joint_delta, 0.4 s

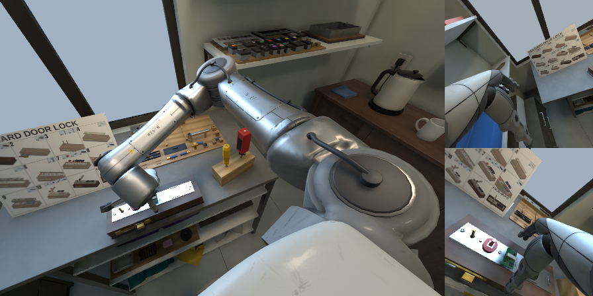R joints 83 35 -93 114 -134 89 -60, 518 -49 102, 1 0 -100, 96 -29 1, 104, tips 9 -9 133, 25 110 136, 6 112 135, -11 44 71. L joints -16 86 59 129 95 -95 32, 405 514 466, 0 0 -100, -100 0 0, 104, tips 9 10 133, 25 -112 135, 7 -113 135, -11 -113 131. Torso joints 722. Base. Head -39 46. Camera 117 -48 662, 54 -44 -72, -63 -78 0

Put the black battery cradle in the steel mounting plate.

R510524503477511468459482t502511500i500492499m500488500r500500500 B500500500
